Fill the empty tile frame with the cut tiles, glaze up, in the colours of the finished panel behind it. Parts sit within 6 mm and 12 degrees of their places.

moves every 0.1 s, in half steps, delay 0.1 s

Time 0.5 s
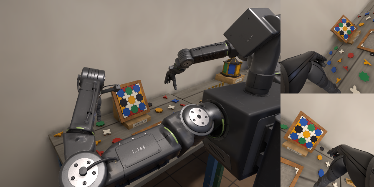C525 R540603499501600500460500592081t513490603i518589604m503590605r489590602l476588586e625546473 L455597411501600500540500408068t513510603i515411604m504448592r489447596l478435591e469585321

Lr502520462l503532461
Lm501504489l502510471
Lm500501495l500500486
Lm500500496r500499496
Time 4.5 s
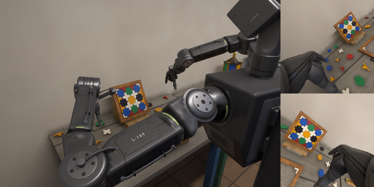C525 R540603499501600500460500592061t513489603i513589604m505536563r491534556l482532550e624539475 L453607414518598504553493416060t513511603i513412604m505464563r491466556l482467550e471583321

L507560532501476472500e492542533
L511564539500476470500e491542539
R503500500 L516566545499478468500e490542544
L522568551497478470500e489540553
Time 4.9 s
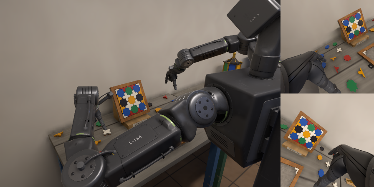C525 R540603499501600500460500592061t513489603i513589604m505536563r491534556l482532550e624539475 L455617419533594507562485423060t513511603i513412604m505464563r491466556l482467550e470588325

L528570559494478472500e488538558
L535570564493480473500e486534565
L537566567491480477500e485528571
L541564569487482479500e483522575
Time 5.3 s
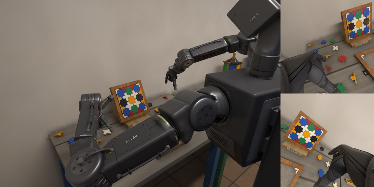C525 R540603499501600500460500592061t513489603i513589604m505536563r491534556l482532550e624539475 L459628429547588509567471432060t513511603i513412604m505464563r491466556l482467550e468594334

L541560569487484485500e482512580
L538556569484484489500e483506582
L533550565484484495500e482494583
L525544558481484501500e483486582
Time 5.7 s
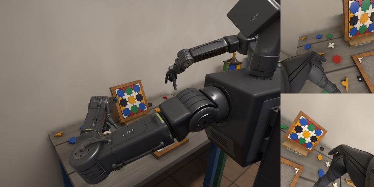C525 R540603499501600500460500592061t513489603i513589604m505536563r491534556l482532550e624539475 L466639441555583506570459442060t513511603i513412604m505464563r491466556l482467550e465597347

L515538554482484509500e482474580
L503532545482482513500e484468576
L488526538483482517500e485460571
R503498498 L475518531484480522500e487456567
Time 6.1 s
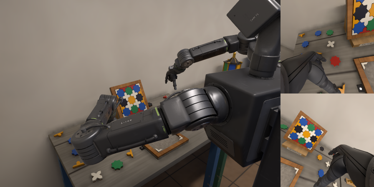C525 R540603499501600500460500592061t513489603i513589604m505536563r491534556l482532550e624539475 L467646451550587502578456455060t513511603i513412604m505464563r491466556l482467550e462592363

L461510524485480526500e489452560
L447500516485478531500e490444554
L437492509489478533500e492442546
L430484502490478534500e494442542
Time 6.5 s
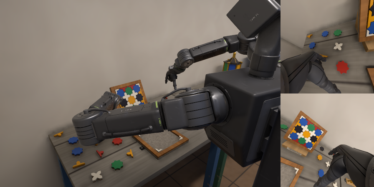C525 R540603499501600500460500592061t513489603i513589604m505536563r491534556l482532550e624539475 L460648455538593500587464467060t513511603i513412604m505464563r491466556l482467550e460586371

L423478497492478533500e496446535
L421472494494478532500e497446527
L423468490495480531500e498448521
L426464487499482528500e499454518
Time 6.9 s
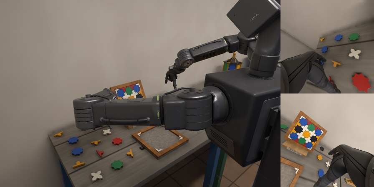C525 R540603499501600500460500592061t513489603i513589604m505536563r491534556l482532550e624539475 L446645455520598499596480480060t513511603i513412604m505464563r491466556l482467550e459576376

L433464487499484526500e499458513
L442466485499486523500e501466514
L453470487500488520500e500472510
L465476489499490516500e502478509
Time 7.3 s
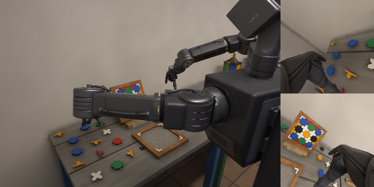C525 R540603499501600500460500592061t513489603i513589604m505536563r491534556l482532550e624539475 L434639453506600500599494489060t513511603i513412604m505464563r491466556l482467550e459568378

L477482492
L489488496499496506500
hold
hold
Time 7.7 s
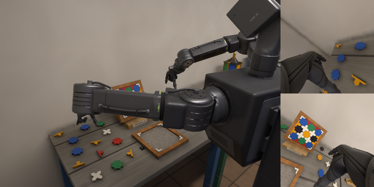C525 R540603499501600500460500592061t513489603i513589604m505536563r491534556l482532550e624539475 L430637452500600500600500493060t513511603i513412604m505464563r491466556l482467550e459565378

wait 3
L505498496
L506496498
hold
hold
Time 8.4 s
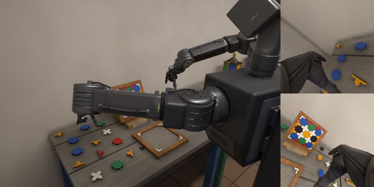C525 R540603499501600500460500592061t513489603i513589604m505536563r491534556l482532550e624539475 L430637451500600500600500493060t513511603i513412604m505464563r491466556l482467550e459565378

hold
R502506489500492500500t500504501i500497501 L505504504504496502500t500496501i500504501
R501514477500480500500t500508501i500492501 L509514508507490502500t500492501i499509499
R500526460500464500500t500511497i500489497 L516526518512484506500t500489497i500512493
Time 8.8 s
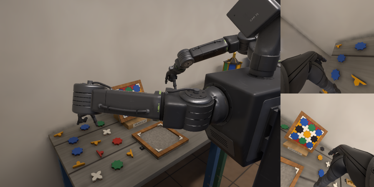C525 R540604499501600500458500591058t513492604i513587604m505536563r491534556l482532550e624539475 L430637452500600501600500494056t513508604i513415605m505464563r491466556l482467550e459566378

R497536445500452500500t500512491i500487489 L519538526516478508500t500488491i500510490
R496546431500440500500t500512487i500489487e519524509 L523546535522472509500t500488487i500509488
R495554422498430501500t500510489i500491490e516526508 L526554538524466509500t500490489i500510492
R496558416498426501500t501511494i501490496e514530509 L525558541526464508500t501489494i501510496
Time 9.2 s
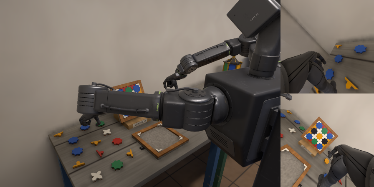C525 R539610489501600501434500575033t513507594i513570594m505536563r491534556l482532550e627542476 L433644457495599510600504508033t513492594i513430594m505464563r491466556l482467550e461569383

R494558415498424501500t501509498i501492499e507532510 L528558541528464507500t501491498i501508499
R494558415498424501500t500507498i501493498m500500499r500500499l501500499e499530508 L528558541529464506500t500492498i501506498m500500499r500500499l501500499
R494558415500424500500t500499500i500498500m500501500r501500500l501500500e489524506 L528558541529466506500t499501500i500502500r500500499l501500500
R493560413500424500500t499500500m500501500 L526556538528468504500t499500500r501500500
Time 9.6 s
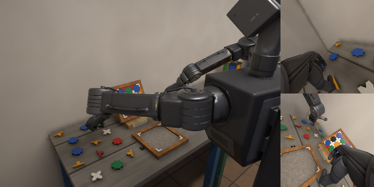C525 R538620475501600501408500539018t514518590i514560591m505536562r491534555l482532550e628547478 L437654465488596524595505530017t514482590i514440591m505463562r491466555l482467550e465576393

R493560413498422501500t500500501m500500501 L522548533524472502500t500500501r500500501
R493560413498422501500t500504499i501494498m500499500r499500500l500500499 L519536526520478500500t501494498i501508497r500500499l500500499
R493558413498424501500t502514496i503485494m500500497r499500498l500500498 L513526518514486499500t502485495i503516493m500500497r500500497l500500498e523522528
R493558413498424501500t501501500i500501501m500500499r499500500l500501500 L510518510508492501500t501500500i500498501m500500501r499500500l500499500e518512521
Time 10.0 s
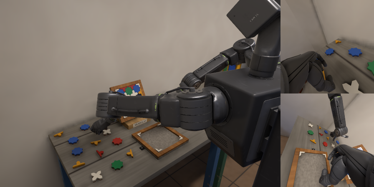C525 R536631461501600501400501495015t514519590i514557590m505537562r492534555l482532550e624550478 L440662471482592534589501545013t514480590i515444590m505464562r492466555l482467550e470584400

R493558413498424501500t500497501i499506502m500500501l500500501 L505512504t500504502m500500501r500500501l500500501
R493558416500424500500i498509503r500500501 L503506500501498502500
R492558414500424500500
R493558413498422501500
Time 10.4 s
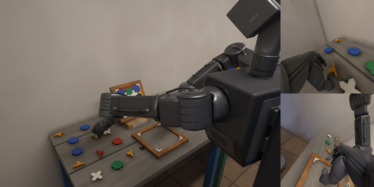C525 R534641447501600501412501453016t514519590i514560591m505537562r491534555l482533550e615556478 L440664472481591536588500547016t514480591i514440592m505464562r492466555l482467550e472585403

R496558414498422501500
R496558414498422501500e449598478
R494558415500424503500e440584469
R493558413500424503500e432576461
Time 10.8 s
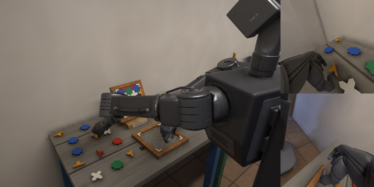C525 R533651433501600500441501419017t514518591i514560591m505537563r491534555l482533550e608573476 L441664472481591536588500548016t514481591i514440592m505464562r492466555l482467550e472585403

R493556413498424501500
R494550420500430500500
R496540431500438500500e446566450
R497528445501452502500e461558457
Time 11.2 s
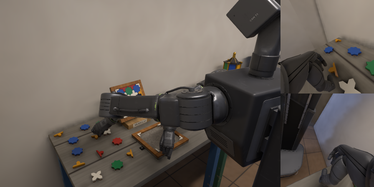C525 R531660419500600500481500402017t514518591i514560591m505537563r491534555l482533550e597585469 L440664472481591536588500548016t514481591i514440592m505464562r492466555l482467550e472585403

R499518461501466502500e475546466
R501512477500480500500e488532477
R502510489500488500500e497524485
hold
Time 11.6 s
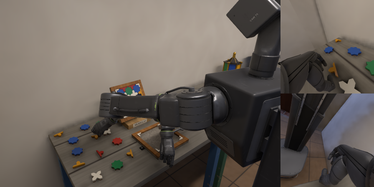C525 R531664412500600500501500400017t514518591i514560591m505537563r491534555l482533550e591595463 L440664472481591536588500548016t514481591i514440592m505464562r492466555l482467550e473585403

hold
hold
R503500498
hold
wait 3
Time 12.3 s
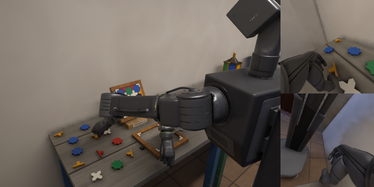C525 R531664412500600500502500400017t514518591i514560591m505537563r491534555l482533550e591595462 L440664472481591536588500548016t514481591i514440592m505464562r492466555l482467550e472585403

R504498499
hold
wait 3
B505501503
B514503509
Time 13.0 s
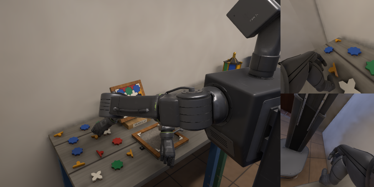C525 R531664412500600500502500400017t514518591i514560591m505537563r491534555l482533550e592595462 L440664472481591536588500548016t514481591i514440592m505464562r492466555l482467550e472585403

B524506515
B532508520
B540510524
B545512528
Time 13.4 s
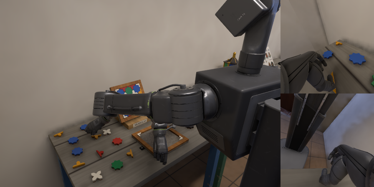C525 R522664419500600500507500400017t514518591i514560591m505537563r491534555l482533550e582596470 L428664474479591535585500552016t514481591i514440592m505464562r492466555l482467550e466586406

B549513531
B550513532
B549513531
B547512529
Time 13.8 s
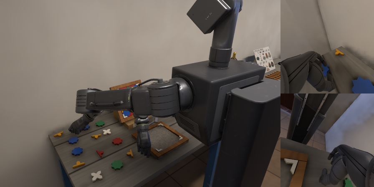C525 R503664429500600500516500401017t514518591i514560591m505537563r491534555l482533550e559595486 L405665475476591533580500560016t514481591i514440592m505464562r492466555l482467550e449586411

B543511527
B536509523
B528507518
B520504512
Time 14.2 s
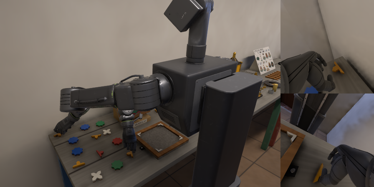C525 R486665437500600500524500403017t514518591i514560591m505537563r491534555l482533550e537595498 L385665475473591530575500566016t514481591i514440592m505464562r492466555l482467550e433585414

B510502506
hold
hold
hold
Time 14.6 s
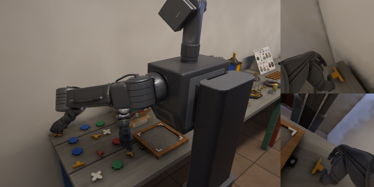C525 R484664438500600500525500403017t514518591i514560591m505537563r491534555l482533550e531595501 L382664475473591530574500567016t514481591i514440592m505464562r492466555l482467550e429585415

hold
hold
hold
hold
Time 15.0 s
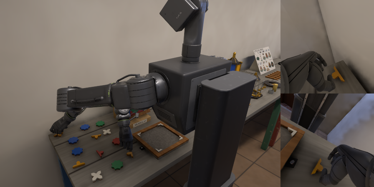C525 R483664438500600500525500403017t514518591i514560591m505537563r491534555l482533550e531595501 L381665475473591530574500567016t514481591i514440592m505464562r492466555l482467550e429585415

hold
R502518499e506522491
R500538500e513544483
R500548500e516554478
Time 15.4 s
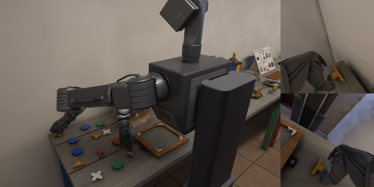C525 R483666438500600500525500403017t514518591i514560591m505537563r491534555l482533550e531596501 L381664475473591530574500567016t514481591i514440592m505464562r492466555l482467550e429585415

R502546499e518554477
R503536498e517544480
R504526499e513532483
hold
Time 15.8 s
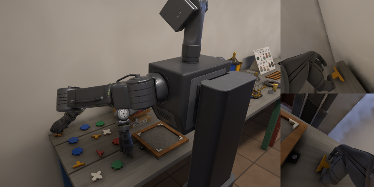C525 R483673438500600500525500403017t514518591i514560591m505537563r491534555l482533550e533605497 L381664475473591530574500567016t514481591i514440592m505464562r492466555l482467550e429585415

R503506500
hold
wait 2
Rt501505500i501495500
hold
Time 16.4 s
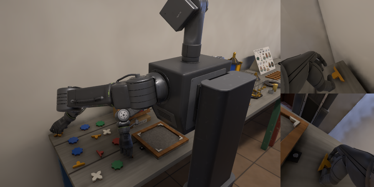C525 R483675438500600500525500403017t514518591i514560591m505537563r491534555l482533550e534607496 L381664475473591530574500567016t514481591i514440592m505464562r492466555l482467550e429585415

Ri501495500
Rt500502500i500495500
Ri500495500
Rt500502500i500495500
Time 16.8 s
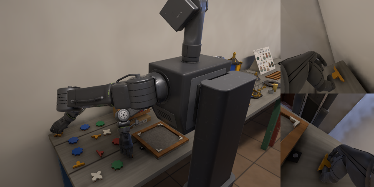C525 R483675438500600500525500403009t515523591i515554592m505537563r491534555l482533550e534607496 L381664475473591530574500567016t514481591i514440592m505464562r492466555l482467550e429585415

Rt500503500i501495500
Rt500499499i500499499
Rt500502498i500497498m500500499r500500499l500500499
Rt501505498i501495497m500500497r500500497l501500498
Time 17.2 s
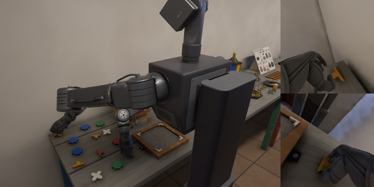C525 R483675438500600500525500403007t514524591i515551592m505536563r491534555l482533550e534607496 L381664475473591530574500567016t514481591i514440592m505464562r492466555l482467550e429585415

Rt501507497i501494497
Rt500505498m500500497l501500498
R503492498t500507498i501493497m500500497r500500498l501500498 L505496496500504500500
R503478498r500500498e504502505 L508494491501514502500
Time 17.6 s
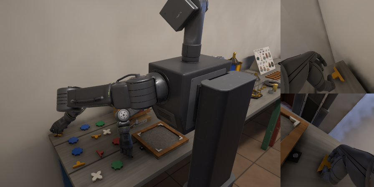C525 R483675438500600500525500403006t515525590i515550591m505537560r492534553l483533548e534607496 L381664475473591530574500567016t514481591i514440592m505464562r492466555l482467550e429585415

R510464503m500500497r500500498l500500498 L513492483503528500500
R523454511500498500500 L518492474507544500500
R543450525500492500500m500500497r500500498l500500498 L522494466510560497500
R568452539500488500500 L526496458512572493500e477472391
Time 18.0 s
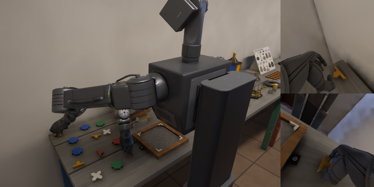C525 R484670439500600500526500403006t514525590i515550592m505537556r492534551l482533546e536606498 L383664473477591535583499556016t514481591i514440592m505464562r492466555l482467550e426583409

R590462551500484500500 L530496456512582489500e483468386
R605478562500482500500m500501498r500501498l500501499e574476570 L531494455512586486500e491468390
R616490566499480498500e580472568 L532494456509590486500e497470405
R620498568499478498500e585466564 L531494457505590484500e499470428
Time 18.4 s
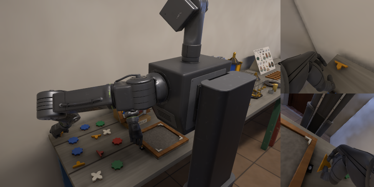C525 R497663446499600501533501406006t514525590i515550592m505537554r492534549l482533544e545602509 L388663466500589546599492515017t514481591i514440592m505464562r492466555l482467550e423578390

R605498559499480498500e571462552 L527494463503580488500e500470456
R578500545499486498500e547466537 L518494474504558492500e499476481
R551500529500490497500e527474523 L511494484504538495500e497478500
R537500520500494497500e518484514 L507496490500526497500
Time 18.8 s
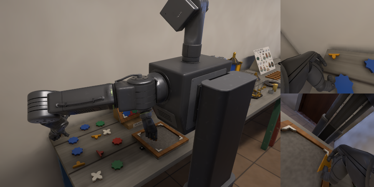C525 R515663457499600500544500410006t514525590i515550592m505538553r492534548l482534544e559596520 L393663460529586541593485467017t514481591i514440592m505464562r492466555l482467550e422573380

R530500517502494499500e518488511 L508496491500522497500
R531500515500494500500 L513498491498520497500e496472525
R529500516 L512498493499520498500e499480523
R529500516500496500500e516496505 L517504503500518500500e503522490
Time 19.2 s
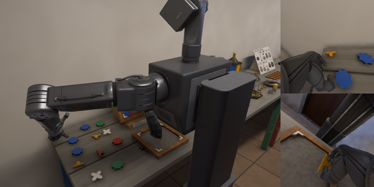C525 R520663460499600500547500412006t514525590i515550592m505538553r492534548l482534544e561594521 L394662458535586538588483456017t514481591i514440592m505464562r492466555l482467550e422569382

R532500516499494498500 L510500497500520500500e511558455
R550500528499490498500 L509496478497534500500e519572431
R572500541500488500500 L511488465496552501500
R591500550500484500500 L522486462497568502500
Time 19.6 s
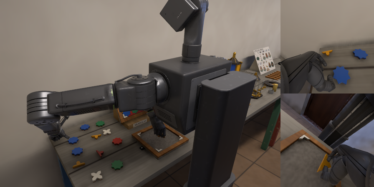C525 R525663463500600500550500413006t514525590i515550592m505538553r492534548l482534544e566593523 L396663458540586532582482446017t514481591i514440592m505464562r492466555l482467550e423576377

R596500553500484500500e575464521 L532488466496576505500
R586502549502484499500e557456520 L536492468499580508500
R566504539502488499500 L537494466499580513500
R543508525 L534498462502578516500
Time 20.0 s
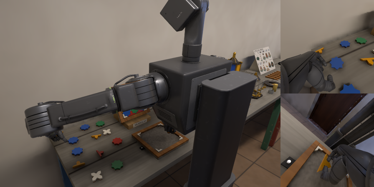C525 R540663471499600500557500418006t514525590i515550592m505538553r492534548l482534544e579588526 L400662451547588512555482418017t514481591i514440592m505464562r492466555l482467550e425581372

R524508512 L536498461503574520500
R514508505500498500500 L538498460507572522500
R507504502500498500500 L538498460509572523500
L538498460514570522500
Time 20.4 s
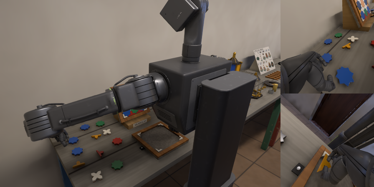C525 R545665474500600500560500420006t514525591i515550592m505538553r492534548l482534544e583586527 L405662444538592494516487402017t514481591i514440592m505464562r492466555l482467550e426582370

L539500459518568521500
L539502459520568520500
L538502457521568519500
L538502457522568516500
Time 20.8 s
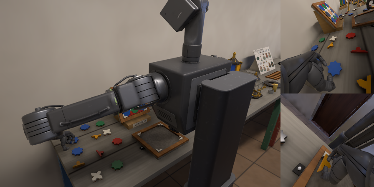C525 R545665475500600500560500420006t514525591i515550592m505538553r492534548l482534544e583586527 L411662437522597491477496403017t514481591i514440592m505464562r492466555l482467550e427581365

L535502457521568512500e503492488
L536502458518570511500
L536502458516570511500
L535502460511566512500
